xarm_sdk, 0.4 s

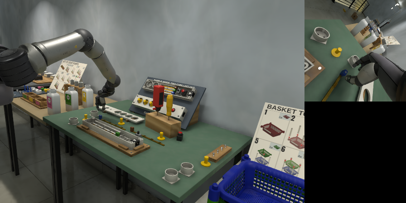R 572 -80 58, 0 0 -100, 27 96 0, 18, tips 13 18 104, 12 60 105, 6 37 62, -8 34 56. Base. Camera -364 -844 433, 87 42 -26, 44 -89 5
arm.set_servo_cartesian([572.3, -79.9, 57.7, 179.9, -0.1, 164.4])
arm.set_gripper_position(189)
arm.move_thumb(12.7, 17.9, 104.2)
arm.move_index(12.4, 60.3, 105.4)
arm.move_middle(5.5, 36.7, 62.1)
arm.move_ring(-8.3, 33.7, 55.8)
base.move(0.0, 0.0, 0.0)

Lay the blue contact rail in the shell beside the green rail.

arm.set_servo_cartesian([572.4, -80.0, 32.2, 179.9, -0.1, 164.3])
arm.set_gripper_position(116)
arm.move_thumb(12.7, 22.9, 104.2)
arm.move_index(12.4, 55.3, 105.4)
arm.move_middle(4.7, 36.6, 62.4)
arm.move_ring(-8.5, 33.8, 56.2)
base.move(0.0, -0.2, 0.0)
